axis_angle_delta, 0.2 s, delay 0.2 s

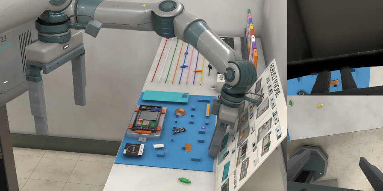R 523 -324 314, 0 0 -100, 0 -100 0, 128. L 725 128 14, -22 -6 -97, 28 -96 0, 20. Base. Camera 1047 -1011 768, -39 81 -44, 90 43 -1

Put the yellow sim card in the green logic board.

right position: 0.0 0.0 0.0
left position: 0.0 0.0 -0.2; rotation: -0.18 -0.97 -0.18 0.1; gripper: 1.0
base: 0.0 0.0 0.0
